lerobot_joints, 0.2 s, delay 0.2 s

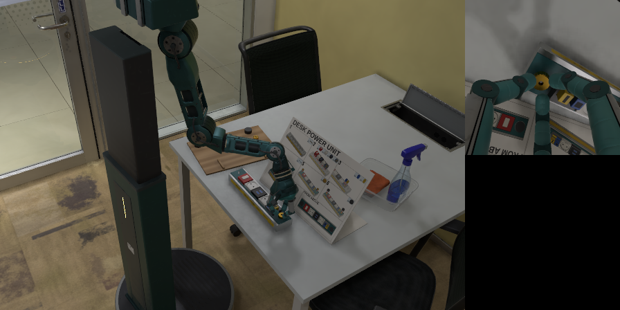R joints 48 5 81 -33 -62 -122, 288 -314 71, 1 0 -100, 13 99 0, 20, tips 0 -18 153, 15 9 153, -16 10 152. Torso joints 815. Base. Camera -669 -1160 1323, 51 60 -62, 78 -63 2
{"j1.pos": 48.4, "j2.pos": 5.4, "j3.pos": 80.9, "j4.pos": -33.0, "j5.pos": -61.8, "j6.pos": -121.6, "grip.pos": 13, "thumb_x.pos": 0.0, "thumb_y.pos": -17.8, "thumb_z.pos": 152.6, "index_x.pos": 15.3, "index_y.pos": 8.9, "index_z.pos": 153.0, "middle_x.pos": -16.5, "middle_y.pos": 9.5, "middle_z.pos": 152.4, "t1.pos": 815.2, "forward.pos": 0.0, "left.pos": 0.0, "turn_left.pos": 0.0}

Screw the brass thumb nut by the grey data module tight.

{"j1.pos": 48.3, "j2.pos": 5.5, "j3.pos": 80.8, "j4.pos": -33.0, "j5.pos": -61.8, "j6.pos": -121.6, "grip.pos": 4, "thumb_x.pos": 0.0, "thumb_y.pos": -11.5, "thumb_z.pos": 152.6, "index_x.pos": 9.1, "index_y.pos": 5.1, "index_z.pos": 152.8, "middle_x.pos": -10.4, "middle_y.pos": 6.3, "middle_z.pos": 152.5, "t1.pos": 815.2, "forward.pos": 0.0, "left.pos": 0.0, "turn_left.pos": 0.0}
